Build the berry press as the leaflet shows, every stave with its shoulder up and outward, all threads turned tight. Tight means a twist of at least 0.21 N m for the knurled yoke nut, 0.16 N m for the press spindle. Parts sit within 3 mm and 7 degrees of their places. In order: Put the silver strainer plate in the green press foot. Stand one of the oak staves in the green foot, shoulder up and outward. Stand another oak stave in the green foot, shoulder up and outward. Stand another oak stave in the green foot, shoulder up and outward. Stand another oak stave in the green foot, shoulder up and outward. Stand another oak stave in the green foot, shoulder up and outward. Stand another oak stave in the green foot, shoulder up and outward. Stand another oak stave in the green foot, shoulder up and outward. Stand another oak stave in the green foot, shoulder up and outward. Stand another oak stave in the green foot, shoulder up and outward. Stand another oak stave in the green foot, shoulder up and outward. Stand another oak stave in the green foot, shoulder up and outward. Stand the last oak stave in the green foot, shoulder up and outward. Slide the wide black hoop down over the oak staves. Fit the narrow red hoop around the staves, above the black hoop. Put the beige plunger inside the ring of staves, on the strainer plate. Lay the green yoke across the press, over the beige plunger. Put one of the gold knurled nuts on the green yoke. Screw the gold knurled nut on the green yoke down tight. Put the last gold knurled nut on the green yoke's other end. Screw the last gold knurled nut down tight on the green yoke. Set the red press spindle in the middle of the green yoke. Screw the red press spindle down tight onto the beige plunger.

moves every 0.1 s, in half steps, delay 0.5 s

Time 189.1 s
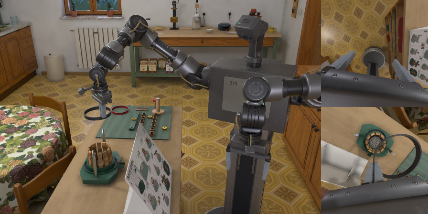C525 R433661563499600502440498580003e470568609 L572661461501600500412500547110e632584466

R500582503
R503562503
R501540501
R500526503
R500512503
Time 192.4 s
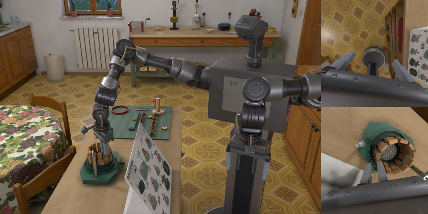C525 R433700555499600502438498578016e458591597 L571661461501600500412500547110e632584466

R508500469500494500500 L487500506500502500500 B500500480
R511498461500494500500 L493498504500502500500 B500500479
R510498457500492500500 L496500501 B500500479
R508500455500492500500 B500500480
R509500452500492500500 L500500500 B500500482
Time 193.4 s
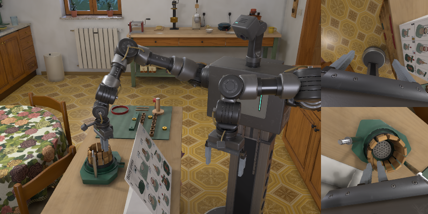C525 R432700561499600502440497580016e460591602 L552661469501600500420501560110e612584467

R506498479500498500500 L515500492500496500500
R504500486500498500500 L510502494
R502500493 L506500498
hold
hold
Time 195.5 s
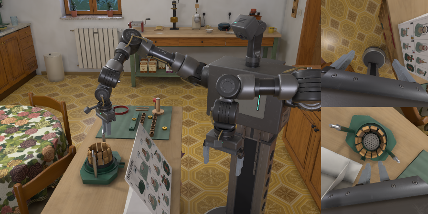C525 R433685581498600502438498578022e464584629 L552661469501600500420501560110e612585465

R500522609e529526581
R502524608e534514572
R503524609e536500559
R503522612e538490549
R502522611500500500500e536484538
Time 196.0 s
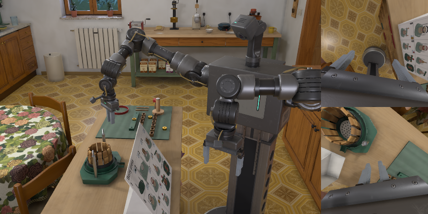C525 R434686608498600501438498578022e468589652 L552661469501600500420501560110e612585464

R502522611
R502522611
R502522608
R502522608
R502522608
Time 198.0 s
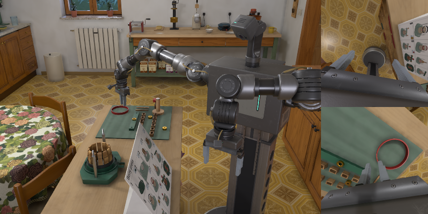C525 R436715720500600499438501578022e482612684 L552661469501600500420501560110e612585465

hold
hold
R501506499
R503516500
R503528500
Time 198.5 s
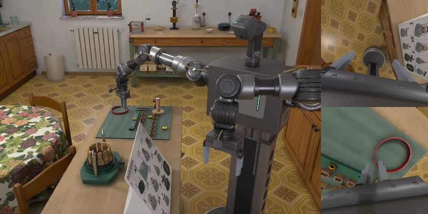C525 R436720721500600500438500578022e482615684 L552661469501600500420501560110e612585465

R501534501
R500530500
R500522500
hold
hold
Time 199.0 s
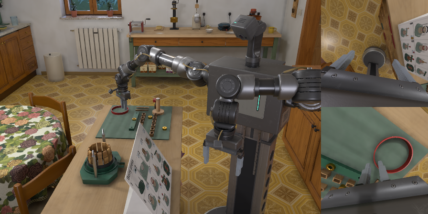C525 R436723721500600500438500578022e481618684 L552661469501600500420501560110e612585465

hold
R500500500500500500478
hold
hold
hold
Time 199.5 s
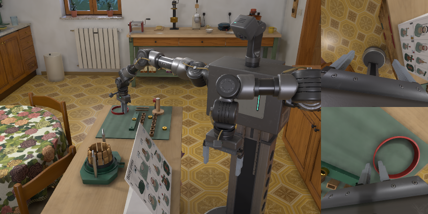C525 R436728721500600500438500578022e481622684 L552661469501600500420501560110e612585465

hold
hold
R501492499
R501480499
R502462496
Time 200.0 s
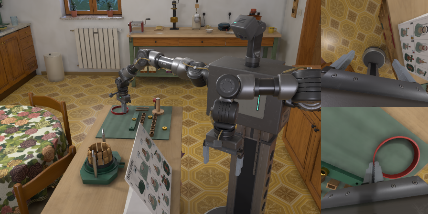C525 R436728721500600500438500578003e481622684 L552661469501600500420501560110e612585465

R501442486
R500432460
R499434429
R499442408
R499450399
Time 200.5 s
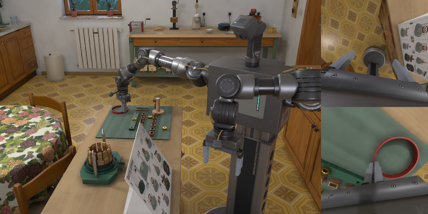C525 R436724721500600500438500578003e481618684 L552661469501600500420501560110e612585465

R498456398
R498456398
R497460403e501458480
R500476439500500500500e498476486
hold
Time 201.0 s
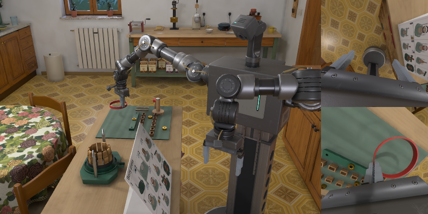C525 R436708702500600500438499578000e485599683 L552661469501600500420501560110e612585465

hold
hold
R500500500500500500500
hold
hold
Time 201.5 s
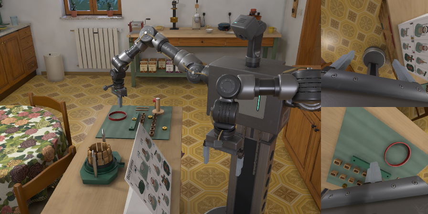C525 R435700683499600501438499578000e486591680 L552661468501600500420501560110e612585465

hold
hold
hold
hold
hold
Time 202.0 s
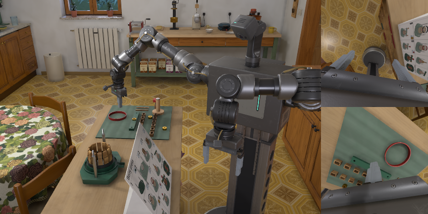C525 R435701684499600501438499578000e486591680 L552661468501600500420501560110e612585465

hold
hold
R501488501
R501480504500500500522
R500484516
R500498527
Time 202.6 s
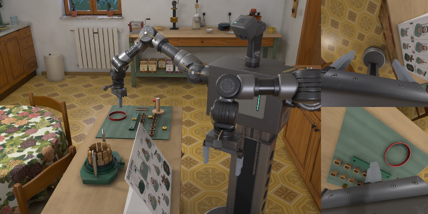C525 R435701684499600501438499578000e486591680 L552661469501600500420501560110e612585465

R498526540
R496554549
R497572548499500499500
R498572540
R500562527
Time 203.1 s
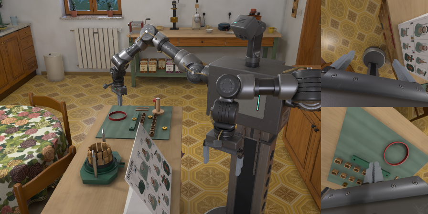C525 R435698686499600501438499578017e487590680 L552661468501600500420501560110e612585465

R501546513
R501530504
R501518499
R500510500
hold
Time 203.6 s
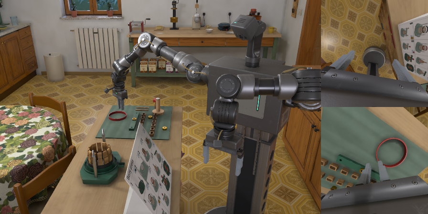C525 R434713697501600500438500578022e482603682 L552661469501600500420501560110e612585465

hold
hold
hold
hold
R500506500
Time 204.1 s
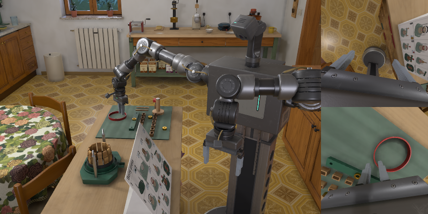C525 R435720698500600500438500578022e481607682 L552661469501600500420501560110e612585465

R500512500
R501526499
R501534499
R500532500
R500524500
R500512500
hold
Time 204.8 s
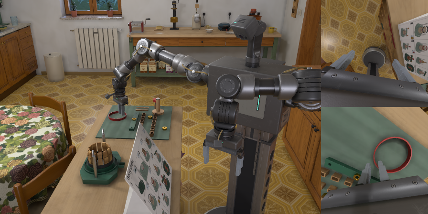C525 R434721698500600500438500578022e480609681 L552661469501600500420501560110e612585465

hold
R501500499500500500478
hold
hold
hold
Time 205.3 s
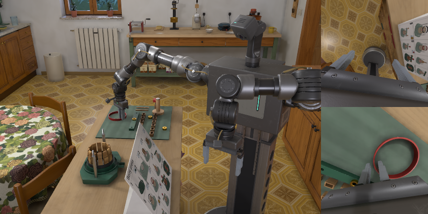C525 R434728698500600500438500578022e479613681 L552661469501600500420501560110e612585465

R500496500
R500486500
R501472499
R502450490
R500430476
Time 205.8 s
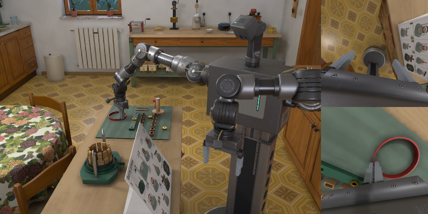C525 R435728698500600500438500578003e479613681 L552661469501600500420501560110e612585465

R501428446
R499434421
R497440403
R498446401500500500500
R499450399
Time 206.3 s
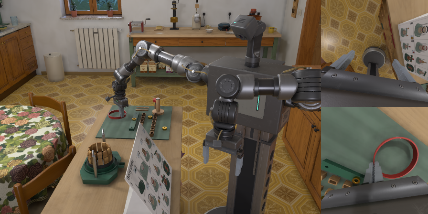C525 R435721697500600500438500578003e482605682 L552661469501600500420501560110e612585465

R500448401
R500448401
R499448399500500500500
R498448401
R498450401e479490470
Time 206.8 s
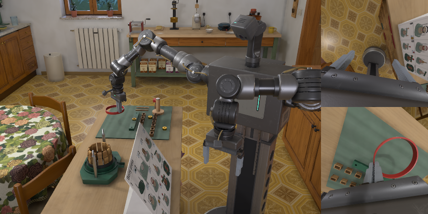C525 R434704674500600501438499578003e484595680 L552661469501600500420501560110e612585465

R499450399
R501448398
R499448399
R498448401e474480446
R498448401501500501500e476464430
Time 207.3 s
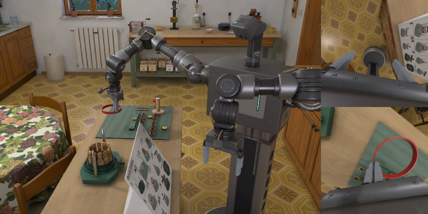C525 R434692651499600501438499579003e482592676 L552661469501600500420501560110e612585465

R499446399
R499446399
R499446399
R498448398
R498452398
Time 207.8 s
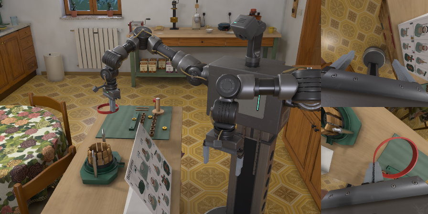C525 R433677622500600501438499579003e474586660 L552661469501600500420501560110e612585465

R498462392
R498472389
R498484389
R497496391
R498522401500500503500e486524414
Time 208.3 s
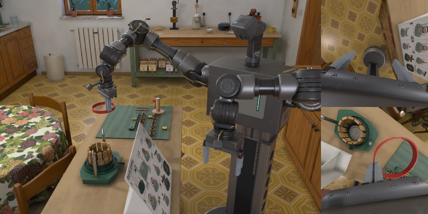C525 R433664595499600502438498579003e471575638 L552661469501600500420501560110e612585465

R498546416
R496576447
R496596474
R498606494
R499598501
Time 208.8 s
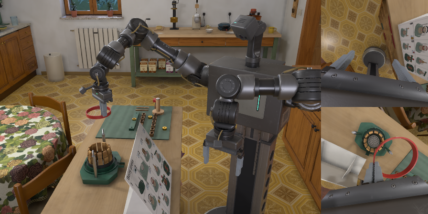C525 R433660566499600502438498578003e470573611 L552661468501600500420501560110e612585465

R500582506
R501562504
R500538503
R499524501
R499510501
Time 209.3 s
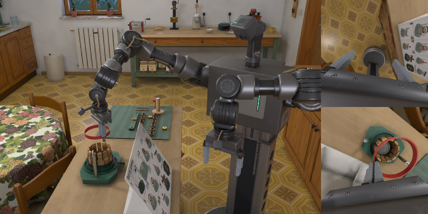C525 R433680555499600502438497578003e464584603 L552661468501600500420501560110e612585465

R501504501
hold
hold
hold
hold
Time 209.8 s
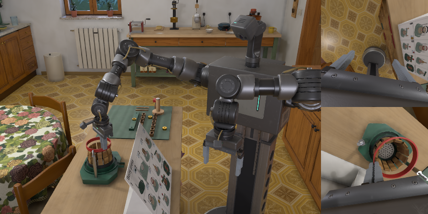C525 R432696556499600502438498579003e461594602 L552661469501600500420501560110e612585465

R500506500503500500500
R499514499507500499500
R499518499
R500518500
R501510501
R501502501500500500513
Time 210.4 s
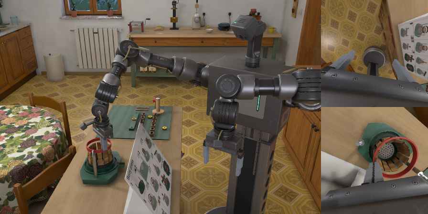C525 R432696556498600502438497579003e461594601 L552661469501600500420501560110e612585465

hold
hold
hold
hold
hold
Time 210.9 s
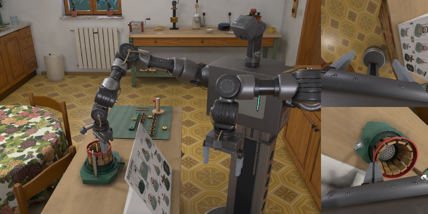C525 R432700556499600505438496578003e460596598 L552661469501600500420501560110e612585465

hold
hold
R500502500 L500498500
Re497498500 L500490500e500490500
Re496492498 L500480500e500480500
Re495488497 L501472501e500470500
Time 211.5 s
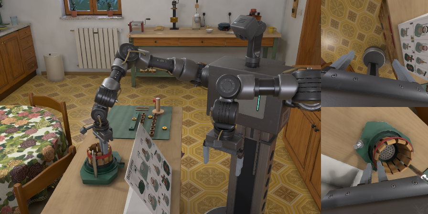C525 R432700556499600505438496578016e460596598 L552661469501600500420501560110e612585465

R501500501e495488494 L501468501e500468500
Re496488496 L501468499e500468500
Re496488496 L501474499e500474500
R500498500e497492497 L500480500e500480500
Re499494499
hold
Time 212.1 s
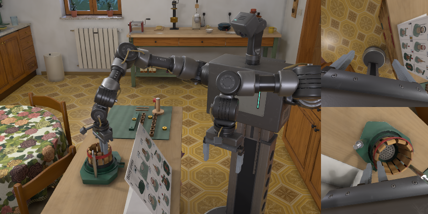C525 R432700556499600505438495578016e459594597 L552656469501600500420501560110e612579465

hold
hold
hold
R500500503
R500500506 L504498499 B500500503
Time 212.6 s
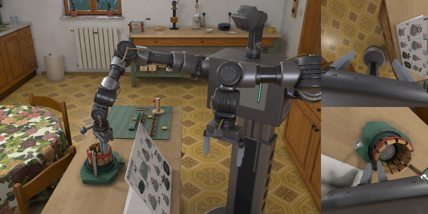C525 R432700556499600505438495578016e459592596 L552651469501600500420501560110e612575465

R498500510 L507498496500498500500 B500500507
R498498513500502500500 L513498494 B500500512
R499498517500504500500 L517500493500496500500 B500500516
R499498523500504500500 L517500493 B500500519
R495498531500504500500 L514500495500496500500 B500500520
R490500540500506500500 L510500496 B500500521
R489500547500508500500 B500500521
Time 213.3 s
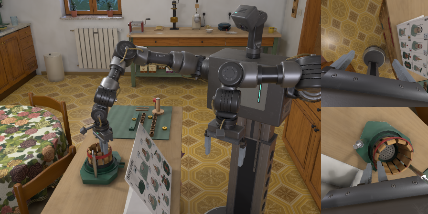C525 R432700555499600505437496578016e459592596 L554651468501600500419501559110e614575464

R489500547500508500500 B500500520
R490500546500508500500 B500500518
R492500545500508500500 L499500501 B500500516
R492500542500506500500 L494500502500502500500 B500500512
R492500536500506500500 L488498505 B500500508
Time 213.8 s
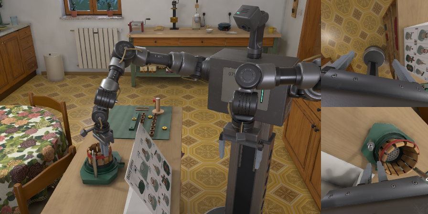C525 R434700550499600505435496576016e457592592 L568651462501600500413501550110e628575463

R492500531 L484498506500504500500 B500500504
R494500524500504500500 L483500505
R496500520 L486500505500502500500
R498498513500502500500 L491500502500502500500
R499498508 L496500501
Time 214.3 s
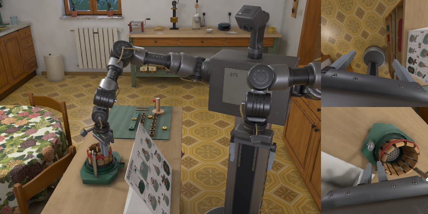C525 R433700551499600505436496577016e455592594 L574651460501600500411501545110e634575465

hold
R500500500
hold
hold
R501488499
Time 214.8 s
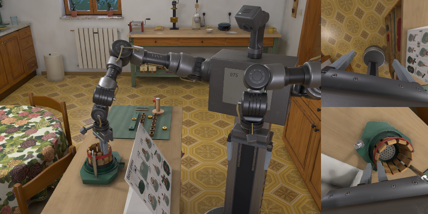C525 R432700556499600504438496578016e454592598 L571651461501600500412501547110e631575466

R501472499
R504452507
R509442522500500500530
R519454552
R530472583
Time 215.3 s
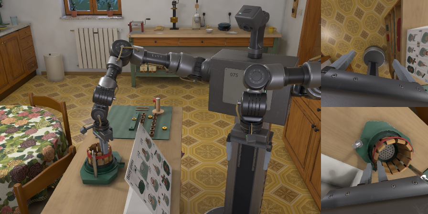C525 R432700556499600505438496578016e454591598 L571651461501600500412501547110e631575466

R536490601
R536500601
R532504584
R527502567500500500500
R525502558
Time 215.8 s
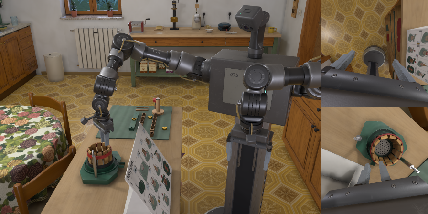C525 R435688563499600504438496578040e456586613 L571651461501600500412501547110e631575466

R523502557501498499500e516528563
R522502558e523482547
R522502561e529444536
R526500565e533436532
R530500580500500500500e544434541
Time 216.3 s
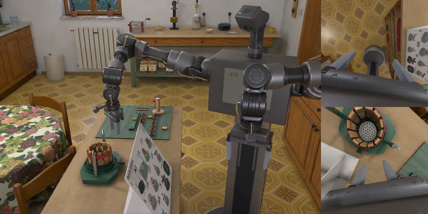C525 R442688584499600503438497578046e457593635 L571651462501600500412501547110e631575466

R535502594e554434549
R538502603499500499500e558438550
R537502606
R539502604
R540502603
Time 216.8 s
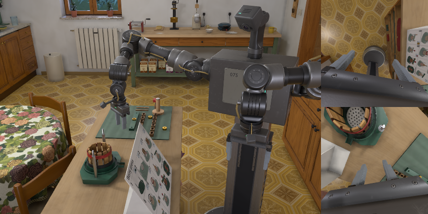C525 R449688600499600504437497578046e464589648 L571651461501600500412501547110e631575466

R539502602500500500500
R538502603
R537502606499500499500
R537502606
R539504604
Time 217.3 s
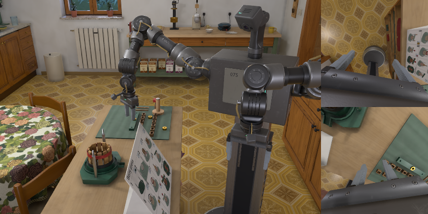C525 R459689629499600503437498578046e482572663 L571651461501600500412501547110e631575466

R539502602
R538502603500498500500
R538502603
R539502602500500500500
R539502602e532498515
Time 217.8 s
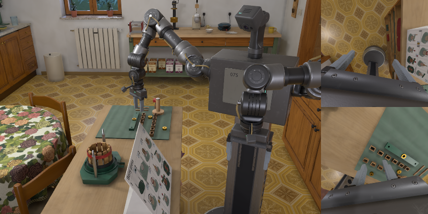C525 R469690656500600502437499577046e498566674 L571651461501600500412501547110e631575466

R538502603500500500500e523500511
R538502603
R536502601500500500500
R538504603
R536510599500500500500
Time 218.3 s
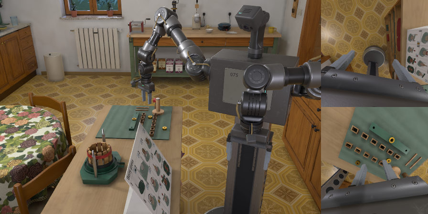C525 R480691684500600501436499577046e511566681 L571651461501600500412501547110e631575466

R534518587
R523528560
R511536533
R503532513
R501522504
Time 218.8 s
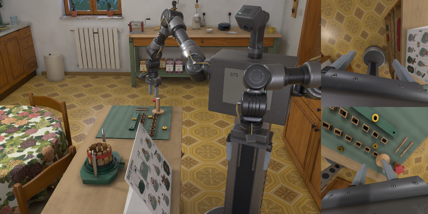C525 R489692711500600500436500577046e519571687 L571651461501600500412501547110e631575466

R500512500
hold
hold
hold
hold
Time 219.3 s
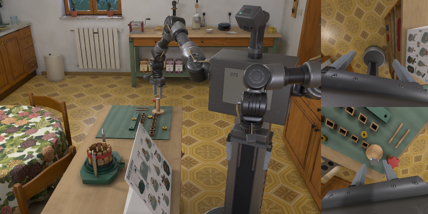C525 R494700722500600500436500577046e520579692 L571651461501600500412501547110e631575466

R500510497
R500520497499498499500
R499530499
R500536500500500500500
R500534500
R500524500
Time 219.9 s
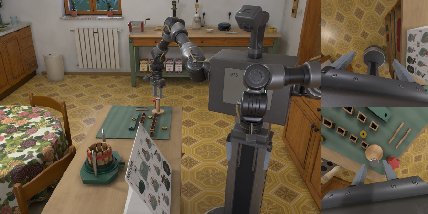C525 R494701722500600501436499577046e520580692 L571651461501600500412501547110e631575466

R503512500
hold
hold
R499498499500500500460
R500500500500500500460
